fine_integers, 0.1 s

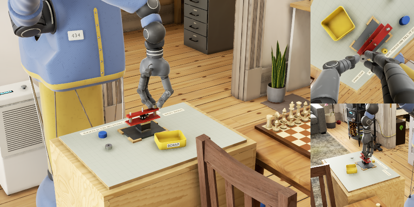R 699 51 121, 1 -1 -100, -77 -64 0, 11, tips 0 -18 176, 15 15 179, -15 16 178. Camera 2249 -754 894, -81 42 -41, 47 88 -1
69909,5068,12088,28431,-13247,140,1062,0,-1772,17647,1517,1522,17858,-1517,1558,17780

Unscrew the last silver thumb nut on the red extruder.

69796,5199,12068,30572,-6765,89,0,0,-993,17359,1517,840,17624,-1517,1052,17610
